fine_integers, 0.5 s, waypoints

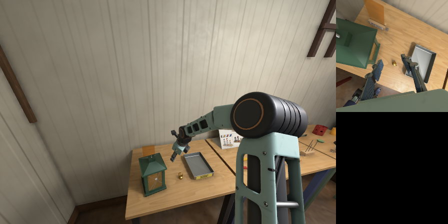R 601 81 233, 40 15 -91, 74 -63 22, 64. Base. Camera 13 135 784, 93 0 -37, 0 -100 0
60076,8107,23306,27223,13287,6687,6380,0,0,0

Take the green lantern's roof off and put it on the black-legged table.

56995,16411,30607,28594,7538,13073,6380,-15,0,1
